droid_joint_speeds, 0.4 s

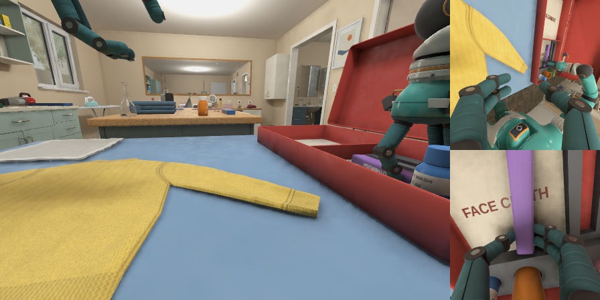R joints 97 101 -77 122 -84 75 -36, 417 -355 28, -1 0 -100, -17 -99 1, 25, tips 0 -22 145, 12 20 146, -12 20 146. L joints 101 73 -44 110 -59 70 -26, 467 64 237, -1 -70 -71, 1 -71 70, 46, tips 0 32 146, 12 -31 147, -12 -31 147. Torso joints 374. Base. Head -8 15. Camera 186 -13 145, 96 -14 -26, -14 -99 0

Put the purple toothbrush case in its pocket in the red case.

[0.14, 0.07, 0.16, -0.02, 0.19, 0.25, -0.05, 0.92, 0.000, 0.000, 0.000, 0.000, 0.000, 0.000, 0.000, 0.000, 0.000, 0.00, 0.00, 0.00, 0.00, 0.00, 0.00, 0.00, 0.63, 0.000, 0.000, 0.000, 0.000, 0.000, 0.000, 0.000, 0.000, 0.000, 0.000, 0.000, 0.000, 0.000, 0.00, 0.00]
